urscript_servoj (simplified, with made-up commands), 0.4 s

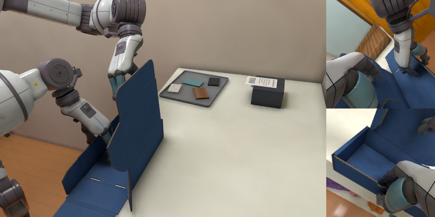R joints 80 -5 -90 94 37 -88 71, 473 351 838, -21 -12 -97, 87 43 -24, 42, tips 27 66 146, 30 130 153, 8 128 153. L joints 6 62 22 118 83 -67 -53, 553 477 989, 31 16 -94, -47 88 0, 89, tips 23 -4 154, 30 -113 155, 6 -114 155. Torso joints 496. Base. Camera 1113 106 1370, -65 54 -53, 66 75 -5
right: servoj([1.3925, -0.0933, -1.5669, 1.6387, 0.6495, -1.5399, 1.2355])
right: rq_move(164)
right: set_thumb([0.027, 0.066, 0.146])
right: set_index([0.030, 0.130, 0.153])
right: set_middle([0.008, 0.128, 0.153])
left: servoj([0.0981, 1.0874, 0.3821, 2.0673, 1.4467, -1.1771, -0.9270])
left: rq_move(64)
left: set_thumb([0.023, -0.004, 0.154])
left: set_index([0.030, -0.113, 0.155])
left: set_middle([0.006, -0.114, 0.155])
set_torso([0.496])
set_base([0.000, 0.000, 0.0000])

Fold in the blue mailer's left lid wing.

right: servoj([1.3801, -0.0994, -1.5579, 1.5958, 0.7081, -1.5268, 1.1919])
right: rq_move(169)
right: set_thumb([0.026, 0.069, 0.145])
right: set_middle([0.013, 0.128, 0.155])
left: servoj([0.0723, 1.0984, 0.4690, 1.9771, 1.5602, -1.2648, -0.9939])
left: rq_move(73)
left: set_thumb([0.022, -0.008, 0.154])
set_base([0.000, 0.000, 0.0003])
